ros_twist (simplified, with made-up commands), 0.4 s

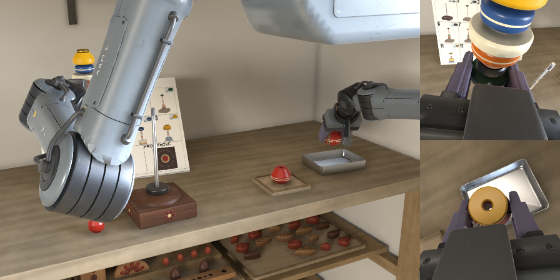R 569 -442 111, 67 -24 -71, -34 -94 0, 55. L 540 273 302, 88 -40 -26, -41 -91 0, 48. Base. Camera -583 509 566, 86 -41 -30, -43 -90 -2

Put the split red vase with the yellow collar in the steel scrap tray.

right_twist: {linear: {x: 0.001, y: -0.040, z: -0.018}, angular: {x: -0.01, y: 0.01, z: -0.06}}
right_gripper: {position: 0.045}
left_twist: {linear: {x: 0.000, y: 0.000, z: 0.000}, angular: {x: 0.00, y: 0.00, z: 0.00}}
left_gripper: {position: 0.038}
cmd_vel: {linear: {x: 0.000, y: 0.000}, angular: {z: 0.000}}
